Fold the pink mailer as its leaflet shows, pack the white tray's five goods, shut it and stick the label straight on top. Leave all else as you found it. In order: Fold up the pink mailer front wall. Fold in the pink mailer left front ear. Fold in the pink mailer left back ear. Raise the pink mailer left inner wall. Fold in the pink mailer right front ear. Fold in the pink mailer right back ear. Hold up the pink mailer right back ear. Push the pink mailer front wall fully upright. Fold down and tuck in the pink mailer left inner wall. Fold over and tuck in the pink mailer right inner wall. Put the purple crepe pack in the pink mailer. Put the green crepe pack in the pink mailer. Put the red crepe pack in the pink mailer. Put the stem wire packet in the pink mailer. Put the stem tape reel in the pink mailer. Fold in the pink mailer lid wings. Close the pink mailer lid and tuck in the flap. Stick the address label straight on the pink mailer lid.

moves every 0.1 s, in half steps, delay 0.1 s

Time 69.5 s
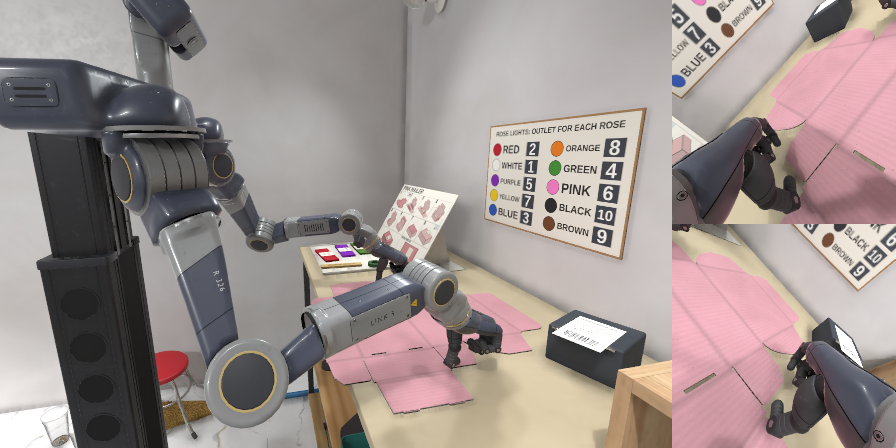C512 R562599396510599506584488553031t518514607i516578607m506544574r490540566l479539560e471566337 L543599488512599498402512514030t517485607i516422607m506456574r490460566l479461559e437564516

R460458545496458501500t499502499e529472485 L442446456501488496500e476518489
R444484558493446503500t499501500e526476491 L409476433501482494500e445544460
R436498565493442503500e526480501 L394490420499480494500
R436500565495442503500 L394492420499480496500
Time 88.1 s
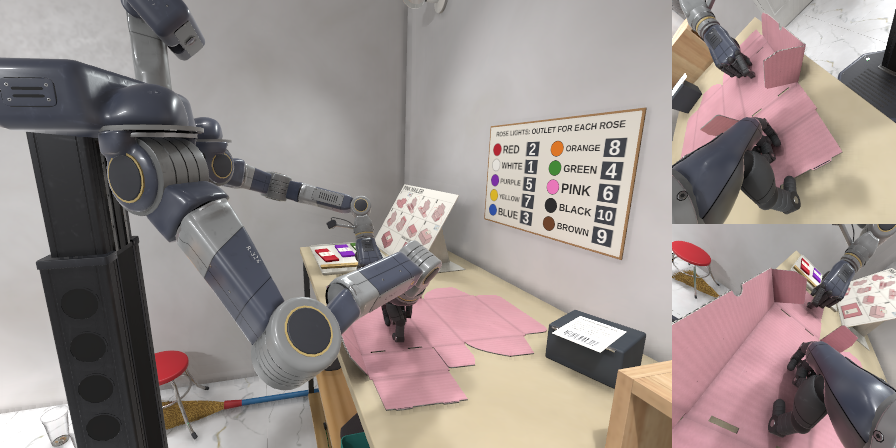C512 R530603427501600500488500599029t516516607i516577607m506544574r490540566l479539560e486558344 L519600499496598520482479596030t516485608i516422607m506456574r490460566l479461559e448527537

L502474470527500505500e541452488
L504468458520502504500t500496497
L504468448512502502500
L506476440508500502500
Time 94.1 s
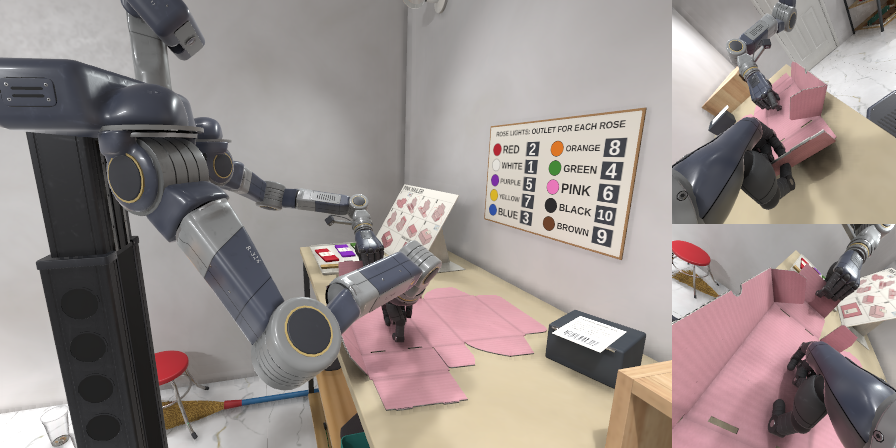C512 R530603427501600500488500599030t516516607i516578607m506544574r490540566l479539560e486558344 L520591489503598482483518597000t517467607i520452606m506456568r490459563l479460555e443535536

L507462454536498505500
Rt501496499 L508466449536498505500m500500497r500500497l500500498
L509470443535498507500e564432476
L511476437535496507500e573434462
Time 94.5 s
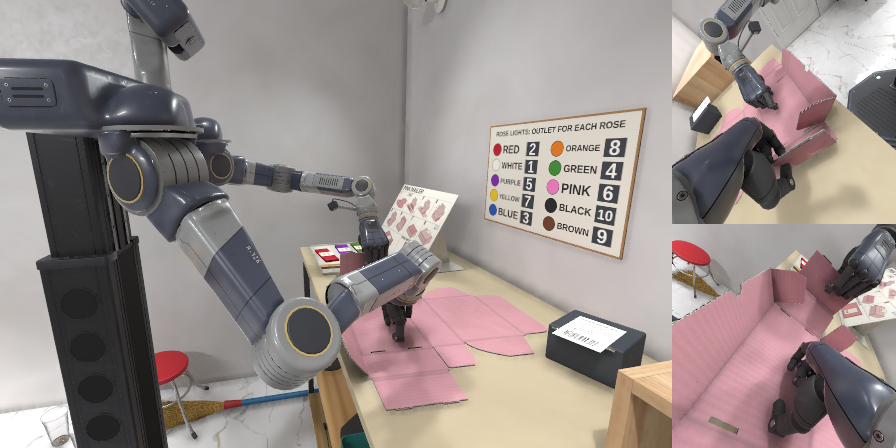C512 R530603427501600500488500599030t516516607i516578607m506544574r490540566l479539560e486558344 L521582482498599510483490598000t518467607i520453606m506456565r490458562l479460554e452520536

L512484431534496505500t503478484m500499498r500500497l500500498e573442451
Re500502500 L513496427530496504500e573456439
L512506429525496505500e566474434
L510514439520496504500i505517484r499500497l499500498e553486441
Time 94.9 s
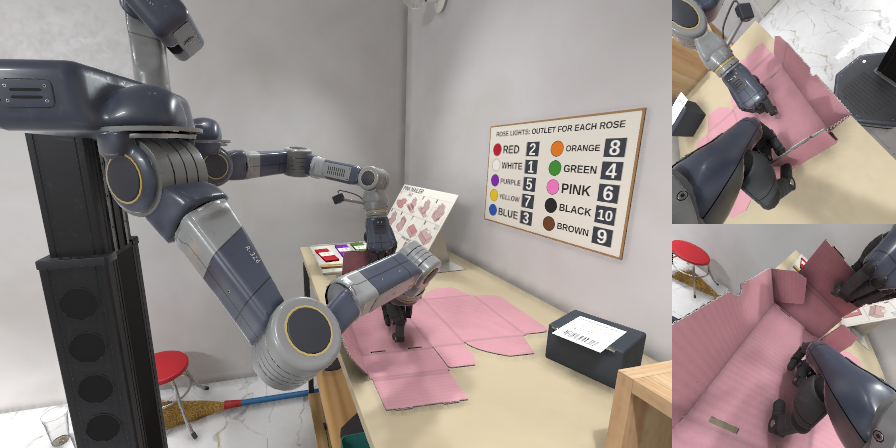C512 R530603427501600500488500599030t516516607i516578607m506544574r490540566l479539560e486558344 L523576468493592538484461591000t518467607i520454606m506455563r490457560l479459553e468507526

L509520455514496501500e538498453
Ri499507503 L505520476e519506475
Le503506496
Ri499506503 L501516504498496500500
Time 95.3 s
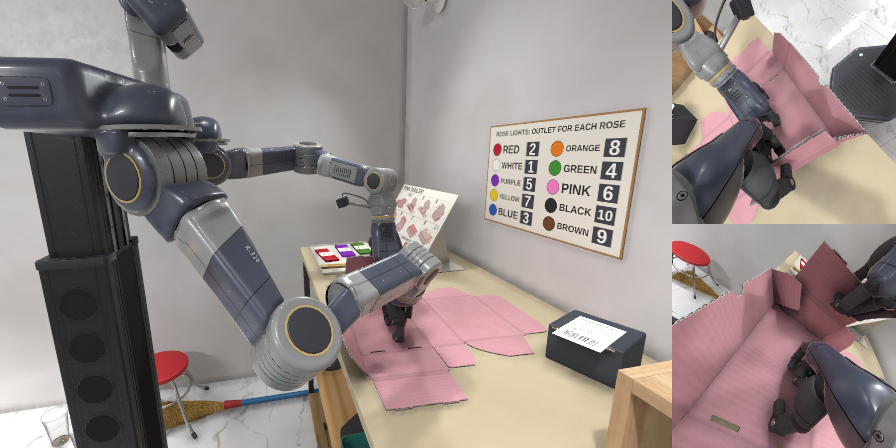C512 R530603427501600500488500599029t516517607i516579607m506544574r490540566l479539560e486557344 L524577460492588547485452586000t518467607i520453606m506455563r489456559l478458552e478504515

hold
Ri499505503
Rt502494499
L500514508
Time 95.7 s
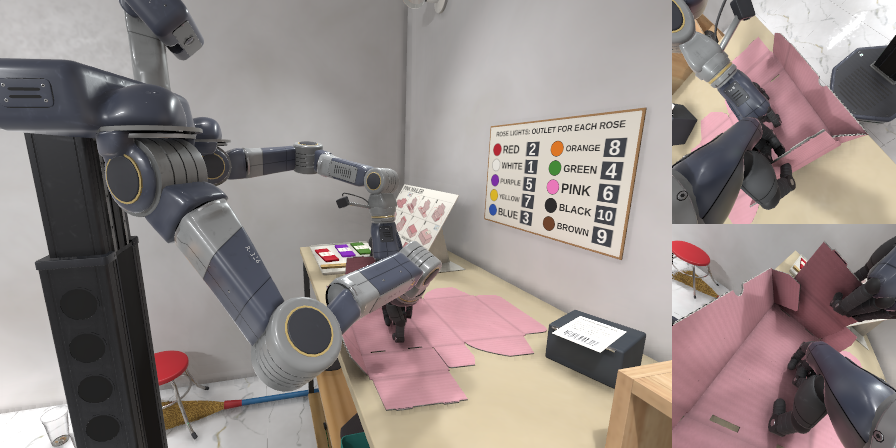C512 R530603427501600500488500599030t516517607i516579607m506544574r490540566l479539560e486557344 L524577459492588547485452587000t518467607i520453606m506455563r489456559l478458552e478503515

L502502500500500500500
Ri499505503 L502502500
hold
hold
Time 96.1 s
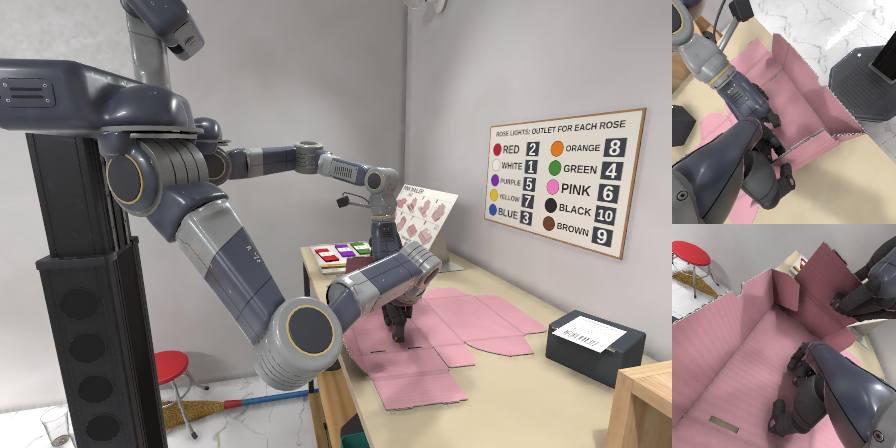C512 R530603427501600500488500599030t516516607i516578607m506544574r490540566l479539560e486557344 L524577459492588548486452586000t518467607i520453606m506455563r489456559l478459551e478503514

L500500500500500500500
Ri499505503
hold
hold
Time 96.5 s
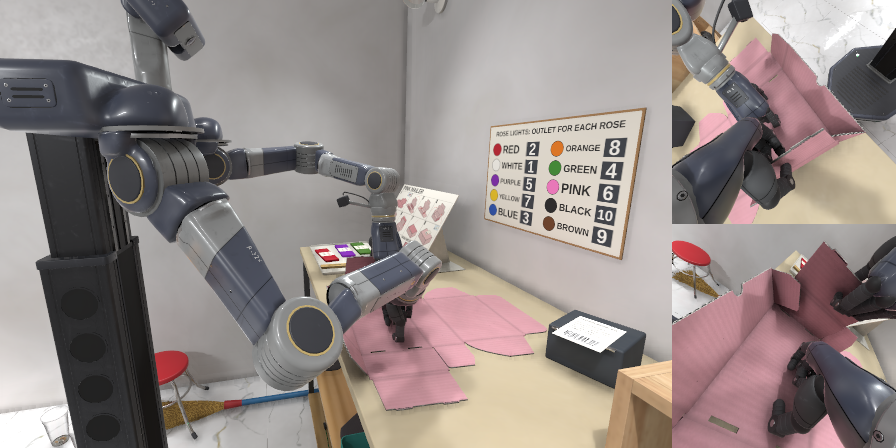C512 R530603427501600500488500599030t516516607i516578607m506544574r490540566l479539560e486557344 L524576460492587548487451586000t518466607i520453607m506455563r489456559l478459551e478503514

Lt503479486i505518484r500500499
Rt501495499 L502506500498496498500t501489495i502509493
L501514504496494497500t500501500i500501500r500501500
L500516508t500502500i500499501r500501500
Lt500503499i499497501
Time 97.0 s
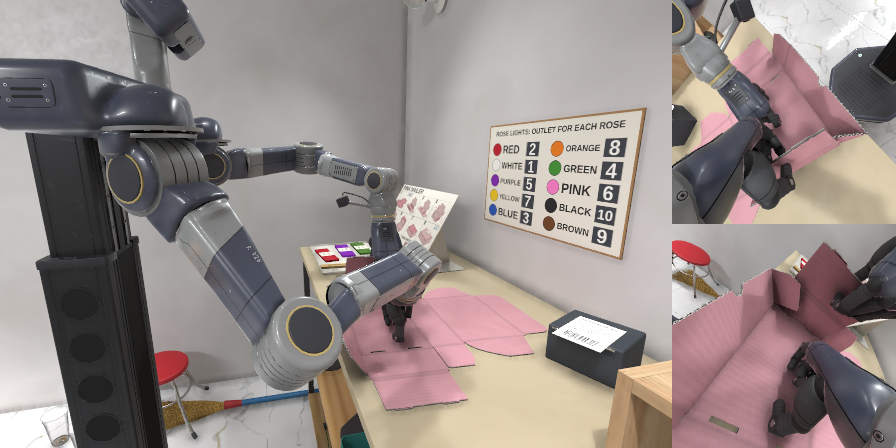C512 R530603427501600500488500599030t516516607i516578607m506544574r490540566l479539560e486557344 L524577459492588547485453587000t518467608i520453606m506455562r489455559l478459551e478504515

Lt500503499i499495501
Lt500506500i498486501m500501503r500500502l500501502
Lt498514499i497479500m500501507r500502503l500501504
L502502500500498500500t498521505i497476500m500501505r500501502l501501505
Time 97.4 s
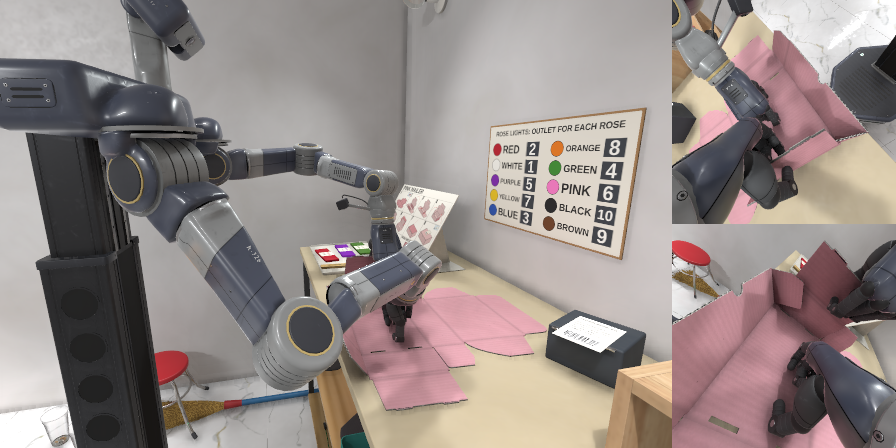C512 R530603427501600500488500599030t516516607i516578607m506544574r490540566l479539560e486557344 L524578460492588547484453587007t518473608i519446608m506455563r489456560l478459552e477504516

Lt496520505m500500506r501503504l501501506
Lt496514504m500500506l501501504
Rt501496499 Lt496506502r500502503
Ll500500501
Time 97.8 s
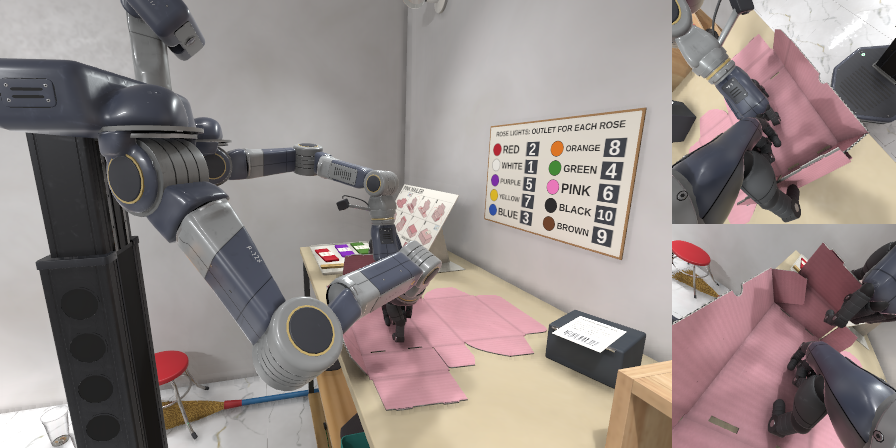C512 R530603427501600500488500599030t516516607i516578607m506544574r490540566l479539560e486557344 L524578460491588547484453587042t514496613i516423608m506456571r490459564l479461558e477504516

Ri499505504 Lt500497501r500500501l500500501
Lt501495501
Lt500494501
Lt501495500
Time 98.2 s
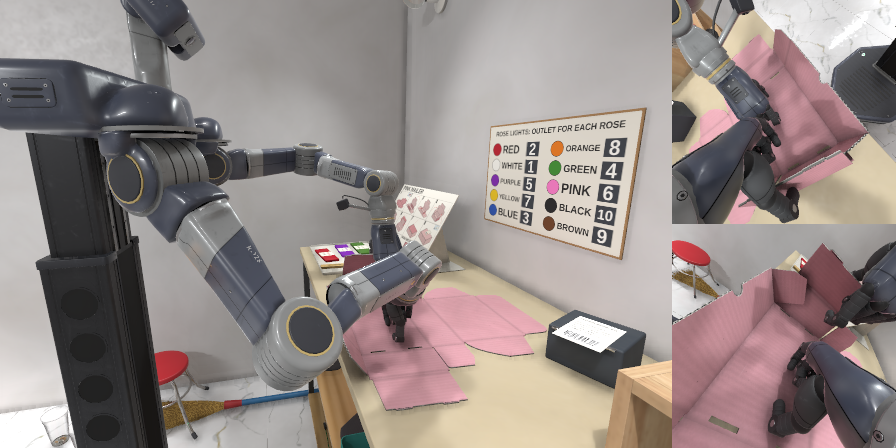C512 R530603427501600500488500599030t516516607i516578607m506544574r490540566l479539560e486557344 L524578460491588546483453587041t513496614i516422608m506456574r490460566l478461560e477504516

L499490506494500499500t501495500
L497474516484500497500t501495500
L495458527475500495500t501497500
L495448538467500493500t501499500e438506565
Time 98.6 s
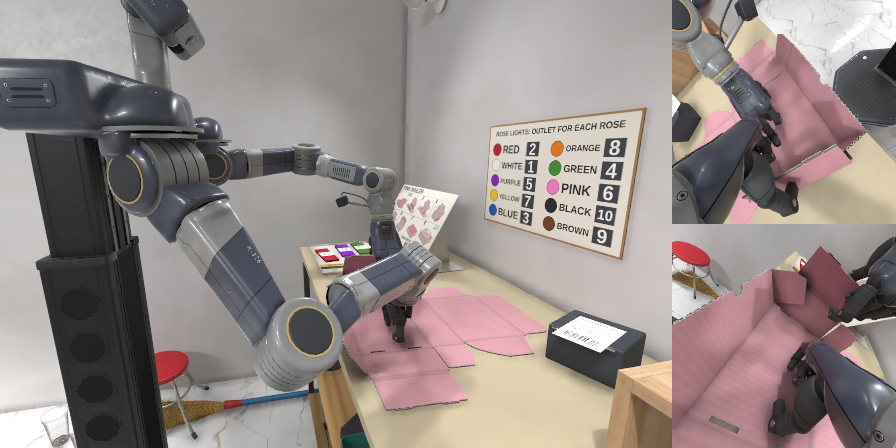C512 R530603427501600500488500599030t516516607i516578608m506544574r490540566l479539560e486557344 L524576462492591542483458589036t514490615i516422608m506456574r490460566l478461560e474505519

L493450537459502490500
L491458533456502485500
L490466531454502483500t500499497
L491470527456502483500t501497495e425558540
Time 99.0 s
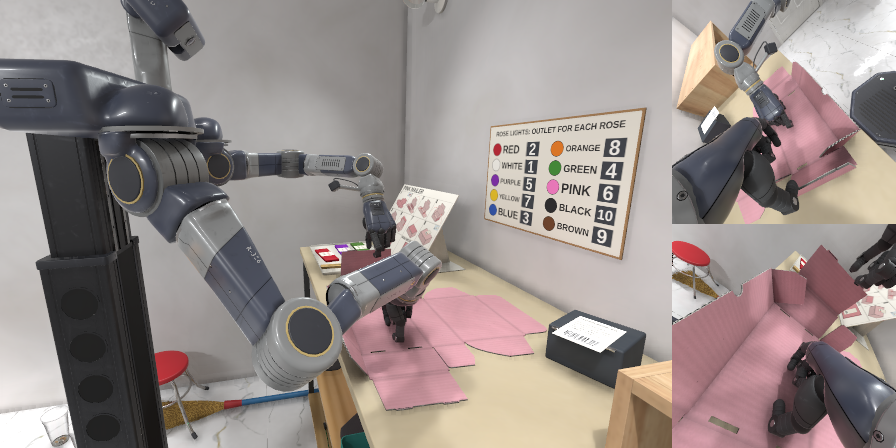C512 R530603427501600500488500599030t516516607i516578608m506544574r490540566l479539560e486557343 L522566468501599514482486597035t515489615i516422608m506456574r490460566l478461560e459510533

Ri499505503 L492478521464502485500t501496494
L495486515476502489500t501496495
L498492508485500495500
L500498502494500499500
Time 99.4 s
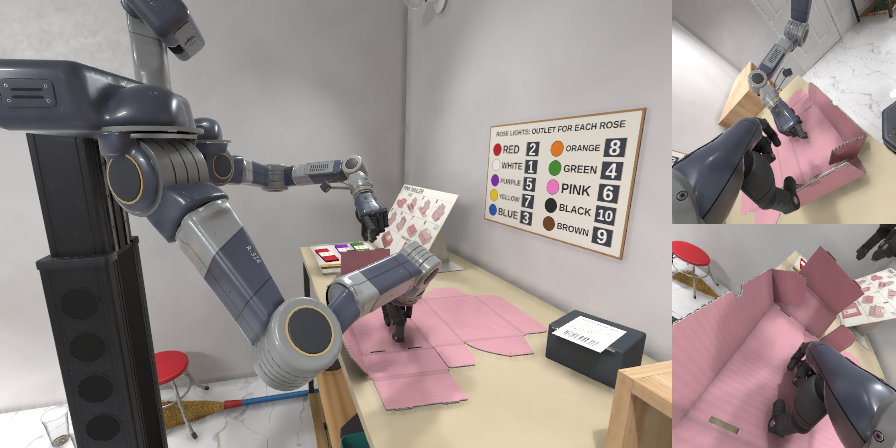C512 R530603427501600500488500599030t516516607i516578608m506544574r490540566l479539560e486557343 L521561472512599489483513598031t516485609i516422608m506456574r490460566l478461560e446521539

hold
hold
hold
R497520493 L501502496
R500502490498502502500 L506512479504498499500
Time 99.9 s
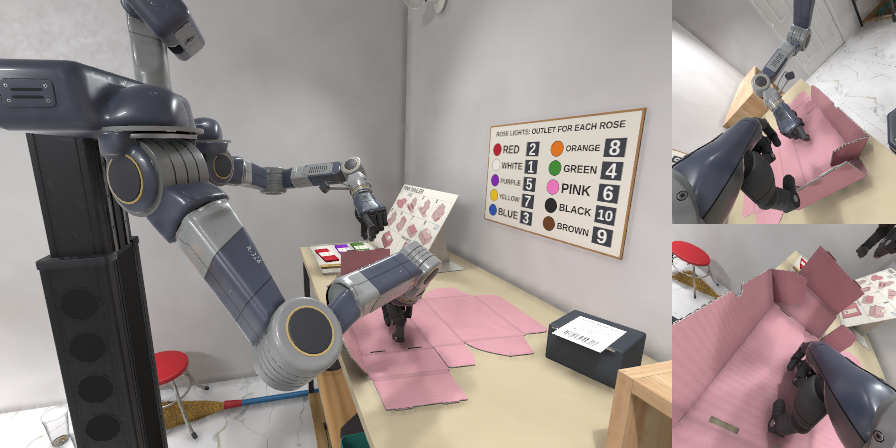C512 R530603427501600500488500599030t516516607i516578608m506544574r490540566l479539560e486557344 L521560473513598485483518597029t516484607i516422608m506456574r490460566l478461560e445522540

R501476484498504502500 L512524460509496498500
R504436478498506500500t500499499 L517538436515496497500e545488480
R504406472500508500500t499501500i500498499 L520550420517494497500e559484471
R489406463500522500500t499502499i501496497 L519562416517492495500e565490462
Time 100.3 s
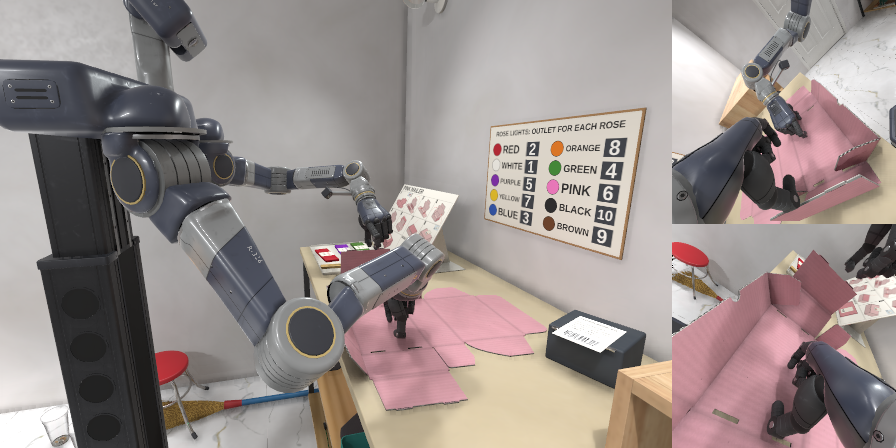C512 R530599425500600499490501599034t517514607i515583610m506544574r490540566l479539560e486556341 L523564467514598489482514597029t516484607i516422608m506456574r490460566l478461560e450521537

R474424454500538500500i501496497 L517572426517494495500e562500457
R459458451500550500500 L510582449511496496500e542520463
R448488453500556500500i500499500 L505590475e522538472
R443502456500558500500 L500592492502498498500e506546481
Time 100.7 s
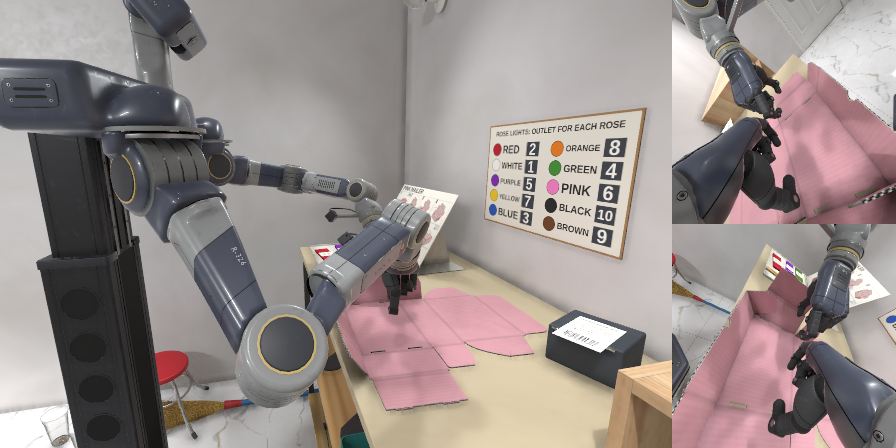C512 R527581416500600499511501599030t516516607i516579607m506544574r490540566l479539560e480556332 L528578451516599502478501598029t516484607i516422608m506456574r490460566l478461560e462521529

R443506456500558502500 L498588500e500550482
R445506456500558502500 L498572500e497542485
R445508456500558500500 L498554500e498532487
R445512456500558500500 L498540502e498522491
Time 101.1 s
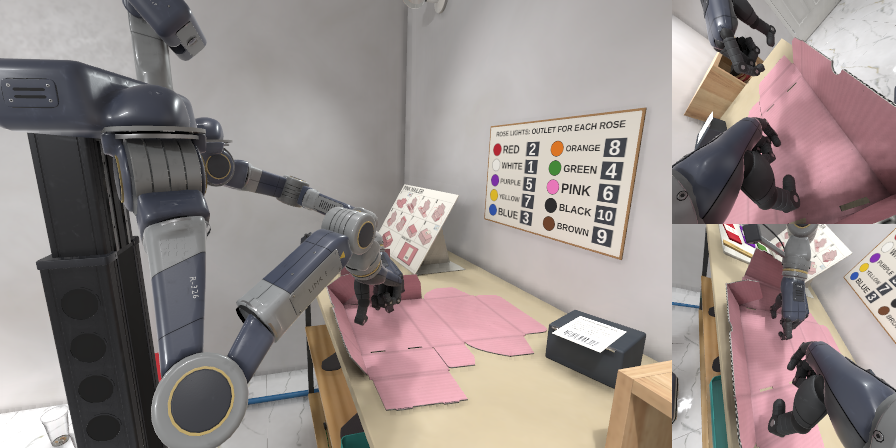C512 R514582405500600500557500582030t516516607i516578608m506544574r490540566l479539560e458566329 L528599449517599504477500597029t516484607i516422608m506456574r490460566l478461560e463531526

R449514459500552502500e402518511 L498528502
R462524474498534502500e441492480 L497520504
R476536487498514502500e471476460 L498520502
R491528496e490482469 Lt500501500
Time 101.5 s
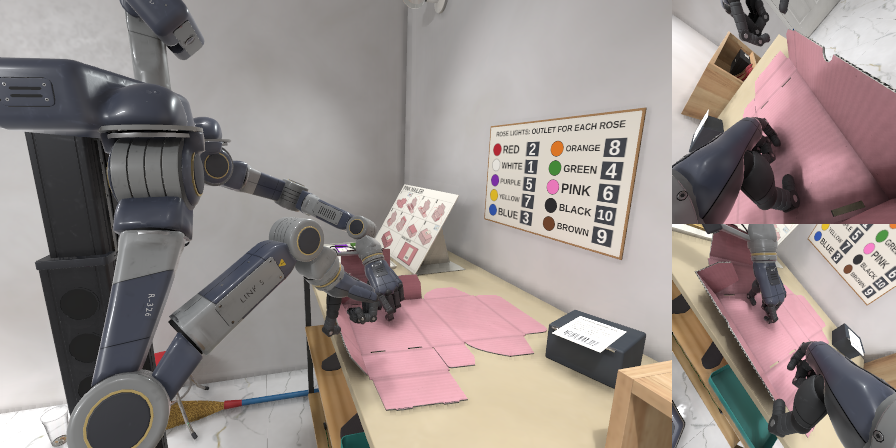C512 R505584398501600501582499558030t516516607i516578608m506544574r490540566l479539560e438570330 L528603449518598503476501597028t516483606i516422607m506456574r490460566l478461560e462533525

L498520502t500502501
R500502500
Li500499502
R500504500
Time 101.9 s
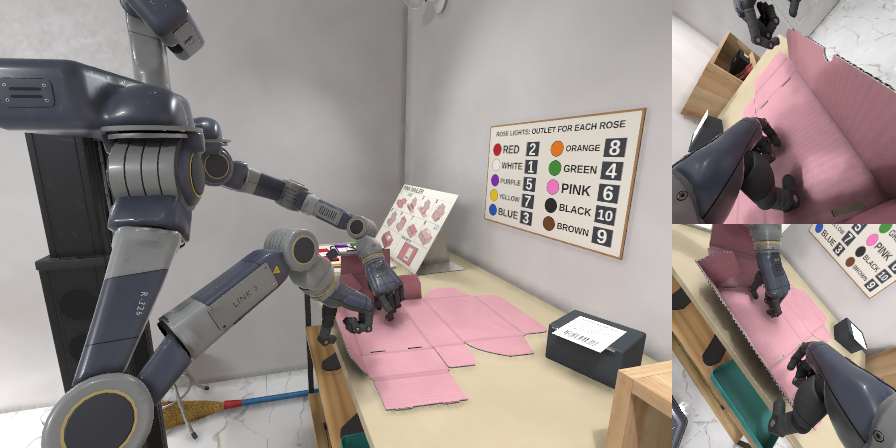C512 R503588397500600500583500555030t516516607i516578608m506544574r490540566l479539560e436568326 L528603449517598504476500597029t516483607i516423606m506456574r490460566l478461560e462533524

R502520498e501490484
R509536498e498486479 Lt500502501
R524540501500498500500 Li499499503
R540534502500496500500
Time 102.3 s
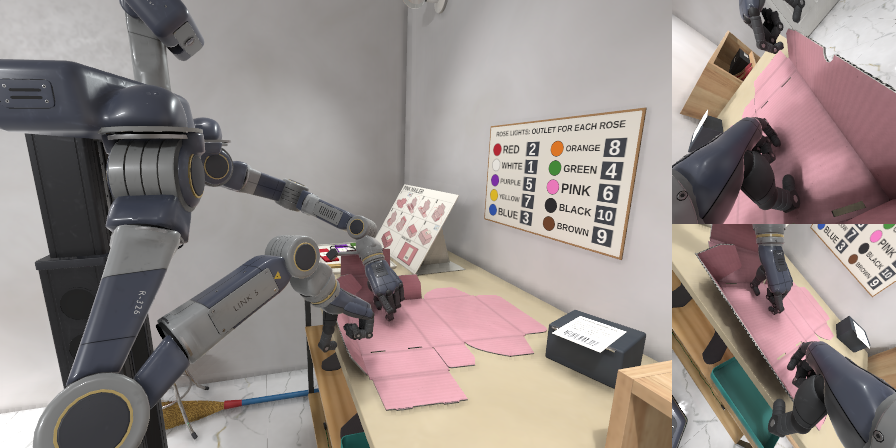C512 R503592396500600500583500555030t516516607i516578608m506544574r490540566l479539560e436566323 L528603449517598504476500597029t516483607i516423607m506456574r490460566l478461560e463533524

R552508504500488500500 Li499498503
R558484505500480500500
R546478513500472500500
R531480518500468498500 Li499497503
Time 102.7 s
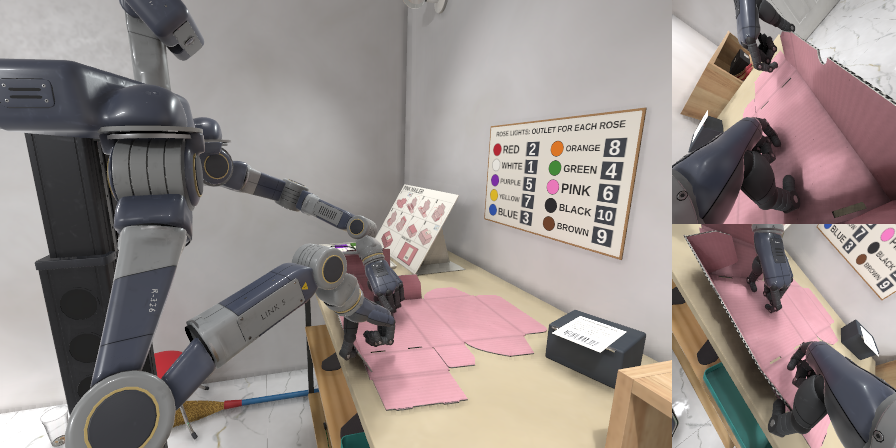C512 R514595397499600500578501562030t516516607i516578608m506544574r490540566l479539560e445567325 L528603449518598504476501597029t516484607i516423607m506456574r490460566l478461560e463533524

R519482526500466498500
R512484531502466500500 Li499496503
R505486536502466500500
R498486538500466498500
